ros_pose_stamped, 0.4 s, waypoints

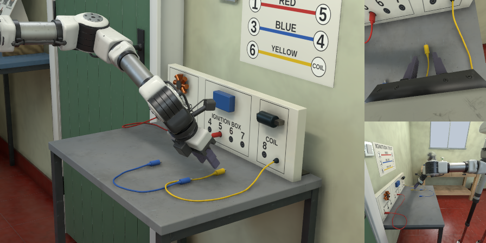R 760 -333 847, 63 9 -77, 12 -99 -1, 36. Base. Camera -94 -1470 1405, 54 79 -31, 83 -56 2
pose: {position: {x: 0.7597, y: -0.3327, z: 0.8474}, orientation: {x: -0.940, y: -0.057, z: -0.337, w: 0.025}}
gripper: {position: 0.0361}
base: {forward: 0.0000, left: 0.0000, turn_left: 0.000}

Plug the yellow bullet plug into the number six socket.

pose: {position: {x: 0.7761, y: -0.3344, z: 0.8315}, orientation: {x: -0.940, y: -0.053, z: -0.338, w: 0.017}}
gripper: {position: 0.0308}
